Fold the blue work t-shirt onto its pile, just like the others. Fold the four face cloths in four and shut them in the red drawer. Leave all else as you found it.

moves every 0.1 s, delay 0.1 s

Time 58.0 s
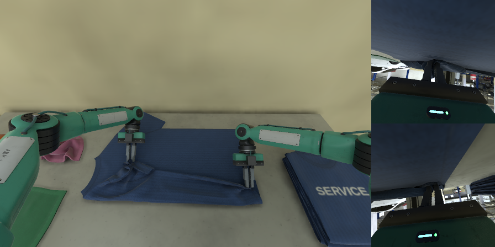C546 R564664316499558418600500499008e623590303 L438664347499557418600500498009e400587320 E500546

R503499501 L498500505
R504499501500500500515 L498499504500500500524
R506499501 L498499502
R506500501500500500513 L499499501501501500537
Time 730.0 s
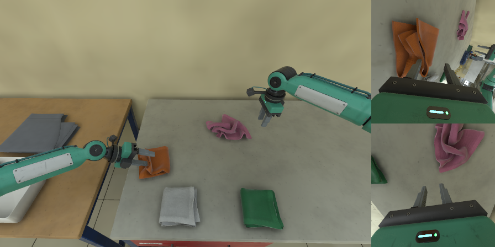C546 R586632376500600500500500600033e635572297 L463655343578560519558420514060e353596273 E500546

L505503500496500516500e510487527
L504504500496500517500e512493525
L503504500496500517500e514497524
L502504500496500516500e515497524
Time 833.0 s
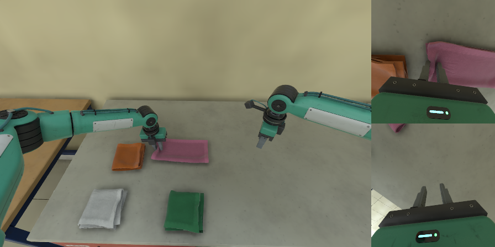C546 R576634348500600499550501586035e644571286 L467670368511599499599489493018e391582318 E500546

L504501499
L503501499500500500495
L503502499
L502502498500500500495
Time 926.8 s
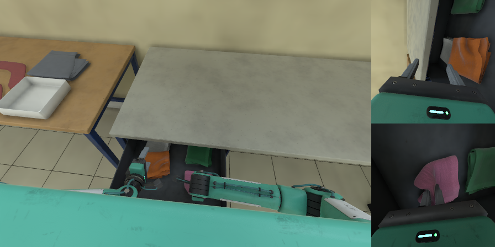C554 R514704301503597523512477597010e602639267 L458669325512541590495591459074e364619266 E506554

R501502513510501499500
R501501510510501499500
R501500507511500500500
R501499505511500500510
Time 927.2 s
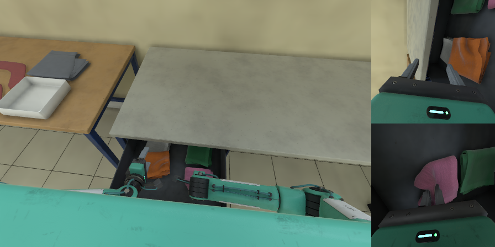C554 R515705305505594534512466593010e602639266 L458669325512541590495591459074e364619266 E506554

R501499502507500500500
R500499499503500499507
Re499498503
R500498498500500500512
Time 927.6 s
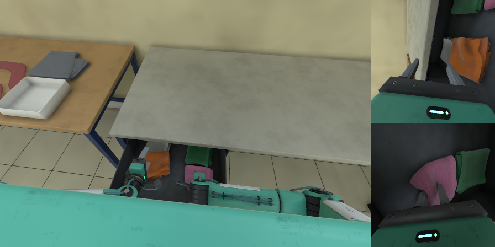C554 R515704307506590543512456589025e602640265 L458669325512541590495591459074e364619266 E506554

R501497499
R501497498
R500495496499500500500
R500494494497500501500
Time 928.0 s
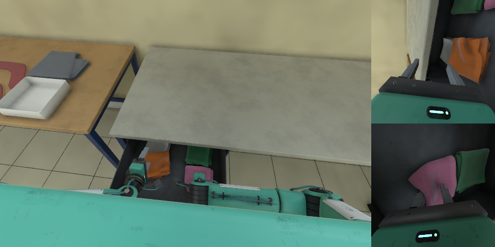C554 R515704306506590543512457589037e602639266 L458669325512541590495591459074e364619266 E506554

R500492493496500501500
R500490493496500500500
R500488491497500500500
R500486492497500500503
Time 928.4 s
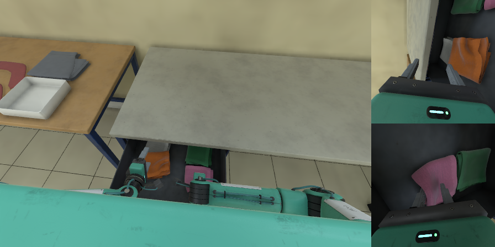C554 R515701304505592539512461591037e603639266 L458669325512541590495591459074e364619266 E506554

R500485493496500500500
R500482496496500501500
R500478497497500501500
R501473499497501500500
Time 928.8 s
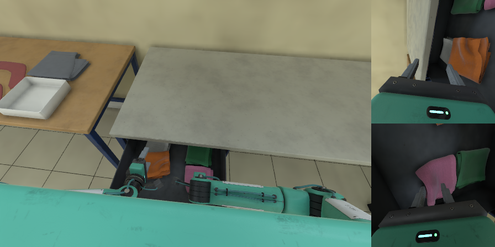C554 R514694301504594533512466593040e604638267 L458669325512541590495591459074e364619266 E506554

R500466500497501500500
R500461501497500500500e500493514
R501460501497500500500e500492516
R501462502497500500500
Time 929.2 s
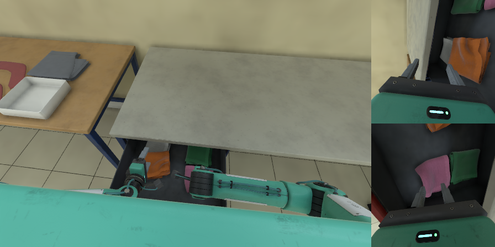C554 R514681301504595530513470595040e604636270 L458669325512541590495591459074e364619266 E506554

R502465503497500501500
R504468505
R509470509498500500500
R512472512
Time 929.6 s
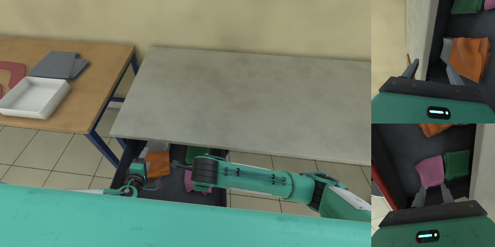C554 R516665303503597526513474596040e604632277 L458669325512541590495591459074e364619266 E506554

R516472517498500500500
R518474520498500500500e516477517
R521474523498500500500e523465524
R523475526498500500500e526458525
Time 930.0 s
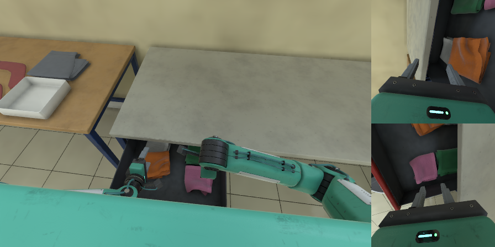C554 R522654310503597523512477597040e610623284 L458669325512541590495591459074e364619266 E506554

R525477528e526463517
R525479527498500500500
R517486517
hold
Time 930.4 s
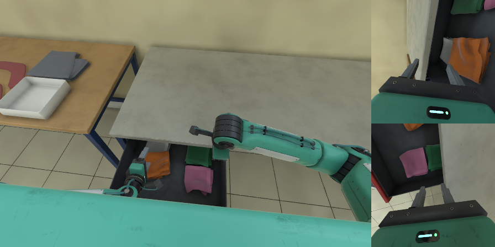C554 R532644321503598520512480597040e619611288 L458669325512541590495591459074e364619266 E506554

hold
hold
hold
R496505494500501501497 L499500498493499501493
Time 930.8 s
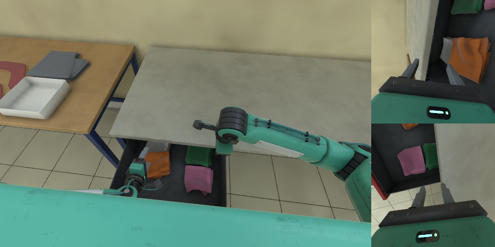C554 R533644322503598520512480597040e619611288 L458669325512541590495591459074e364619266 E506554

R491510488499501501494 L498501497487499501485
R489513485498500500500 L498501497484499501500
R489514486498500500497 L498503496484498501493
R490516487498500500500 L498505496484498500500
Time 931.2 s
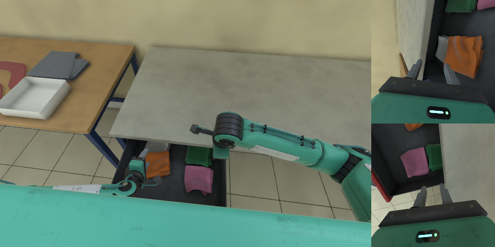C554 R530648319502598518513481597034e616614288 L457669324510554583494584446059e363617268 E506554

R490516486498500501500 L499505497484499500493
R491517486497500501500 L499506497483499501500
R492518487498500500495 L499507497483498501492
R492519488498500500500 L499509497484498501500e502495515
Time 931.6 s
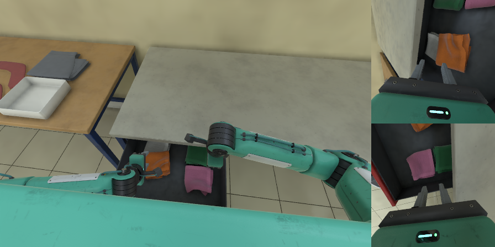C554 R525656313502599514513485598026e613619285 L457672323507575566495567426037e363615273 E506554

R492520487498500501497 L499509498484499501493
R492520487498500501500 L499509499484499501500
R493521487498500501500 L499510499483498500500
R493522488497500500500 L499512499484498501500
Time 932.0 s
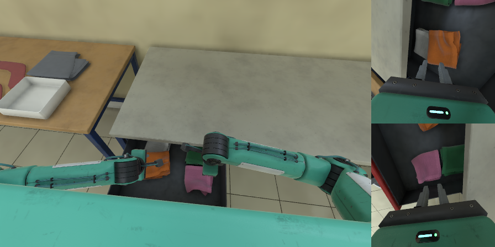C554 R521664308501599512513488598023e610624282 L456677323505588547496548412030e364613278 E506554

R493525487497500500496 L499514499485498501497
R493527487497500501500 L500517498485499501500
R494529486496500501500 L500519499485499501500
R495530487496500500500 L500521499485498501500
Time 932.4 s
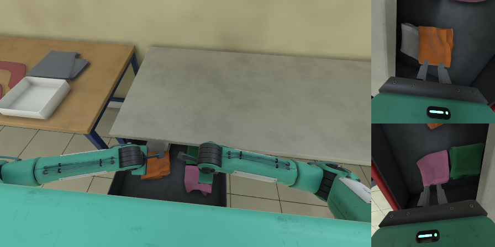C554 R518675303500600507514493599019e608628278 L456683322503596527498527404027e368614282 E506554

R495529489497500500496 L500521499485498501497
R496528491497500501500 L500519499485498501500
R497526493497500501500 L500517499486498502500
R498522496 L500515499491499501500
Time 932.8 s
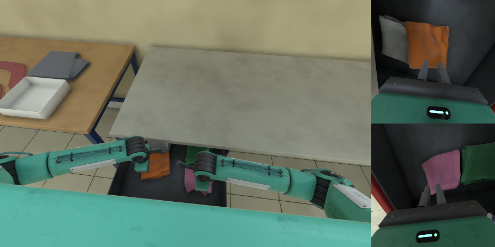C554 R516686299500600502514498599015e606631275 L455691322501600508500508400024e371616285 E506554

R499519498 L500513499
R499518498 L500512499
R499518498 L501511499
R500516499 L500510499
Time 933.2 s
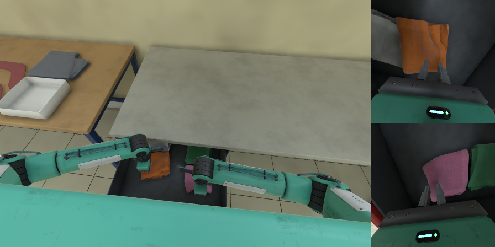C554 R515696298500600501514499599015e604634273 L455698323500600500501500400024e374618286 E506554

R500515499 L500509499
R500513499 L500508499
R500511499 L501507499
R501506499 L501504499
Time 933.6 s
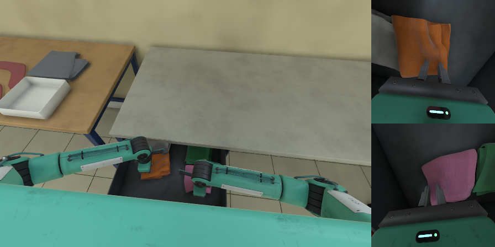C554 R515702298500600501514499599015e604635272 L455702322500600500501500400024e375619286 E506554

R501502499
hold
hold
hold
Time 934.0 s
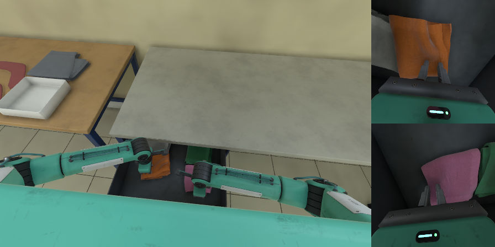C554 R515704298500600501514499599015e603636271 L455703322500600500501500400024e375620286 E506554

L500500500
R500501500 L500501500
L501502499
hold
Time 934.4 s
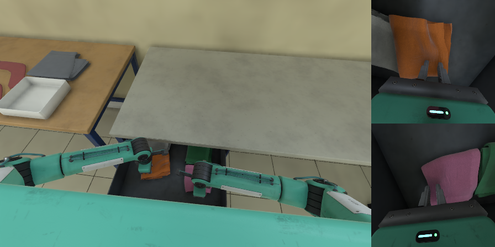C554 R515704299500600501514499599015e603636271 L455703323500600500501500400024e375620286 E506554

L500501499
hold
hold
R501500499 L500500500
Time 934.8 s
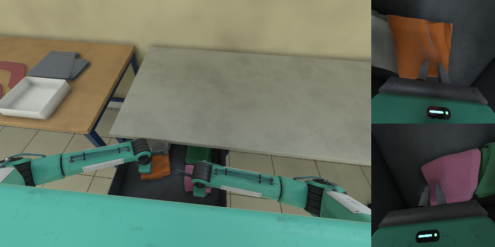C554 R515704298500600501514499599015e603636271 L455704322500600500501500400024e375620286 E506554

hold
L501500499
L501500499
hold
L501501498
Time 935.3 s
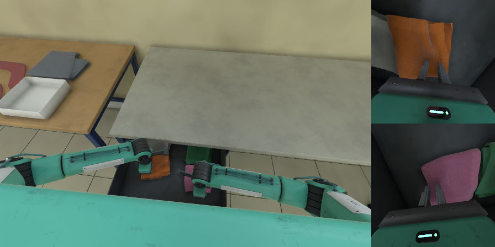C554 R515704298500600501514499599015e603636271 L455704323500600500501500400024e376620286 E506554

R500500499 L502501496500502500500
L503500492500503500500
L505500488500503500500
L507500484500503500500
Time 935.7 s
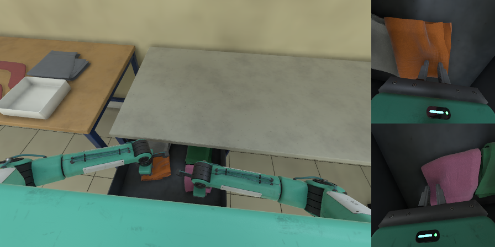C554 R515704298500600501514499599015e603636271 L456705320500600500498500400024e376621285 E506554

L508500481500503500500
L509500479
L509500478500502500500
L510500479500503500500
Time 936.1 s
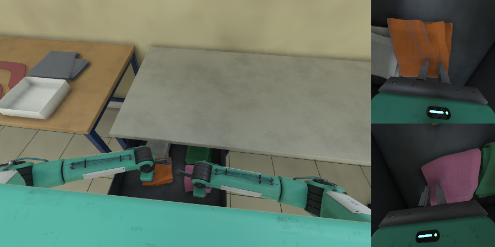C554 R515704298500600501514499599015e603636271 L460705312500600500494500400024e376623283 E506554

L509500479500503500500
L509500480500503500500
L508500482500503500500
L506500487500503500500
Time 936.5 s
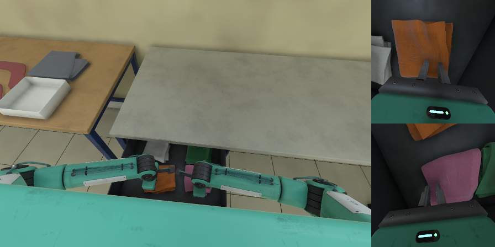C554 R515704298500600501514499599015e603636271 L463705305500600500490500400024e377624281 E506554

L504500490500503500500
L502500494
L501500497
hold
